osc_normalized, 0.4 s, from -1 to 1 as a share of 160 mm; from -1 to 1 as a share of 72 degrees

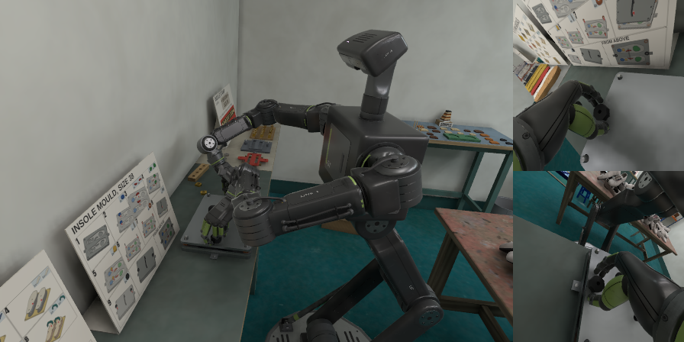R 378 -301 60, 0 0 -100, -88 47 0, 42, tips 15 19 124, 24 75 126, 7 76 126, -10 40 66, -21 39 59. L 437 -28 61, 1 0 -100, -79 -62 -1, 41, tips 15 -19 125, 24 -75 126, 6 -75 125, -10 -40 66, -22 -39 59. Base. Camera 417 799 699, -10 -89 -44, -99 9 5

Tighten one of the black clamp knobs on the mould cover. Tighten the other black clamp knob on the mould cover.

[0.003, 0.000, 0.004, 0.000, 0.000, 0.000, 0.34, 0.001, 0.030, 0.000, 0.002, -0.040, 0.000, 0.000, -0.037, -0.001, 0.000, 0.000, 0.000, 0.000, 0.000, 0.000, 0.009, -0.006, -0.002, 0.000, 0.000, 0.000, 0.37, -0.001, -0.042, 0.000, 0.000, 0.042, 0.000, 0.000, 0.031, 0.000, 0.000, 0.000, 0.000, 0.000, 0.000, 0.000, 0.000, 0.000, 0.000]
